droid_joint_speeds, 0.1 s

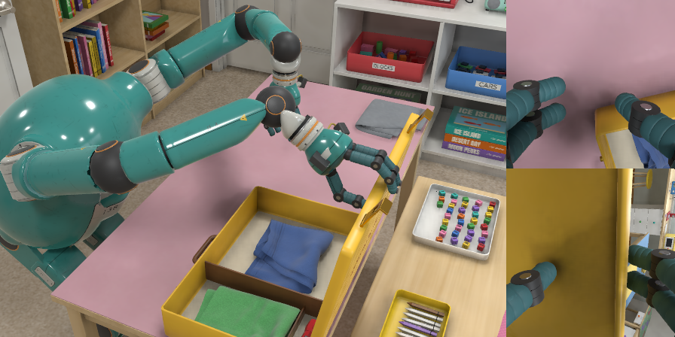R joints 144 48 -83 52 71 -63 42, 829 -149 349, 84 -2 -54, 54 -1 84, 53, tips 0 -36 145, 12 35 147, -12 35 147. L joints 142 80 -86 102 -66 97 34, 503 229 179, -1 -1 -100, 94 -34 -1, 39, tips 0 28 146, 12 -28 147, -12 -27 146. Torso joints 294. Base. Camera 972 -975 978, -34 74 -58, 91 41 -1

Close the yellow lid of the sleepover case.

[-0.04, 0.06, -0.02, 0.11, -0.03, 0.04, 0.07, 0.57, 0.000, 0.000, 0.000, 0.000, 0.000, 0.000, 0.000, 0.000, 0.000, 0.00, -0.01, 0.00, 0.00, 0.00, 0.00, 0.00, 0.70, 0.000, 0.000, 0.000, 0.000, 0.000, 0.000, 0.000, 0.000, 0.000, 0.000, 0.000, 0.000, 0.00]
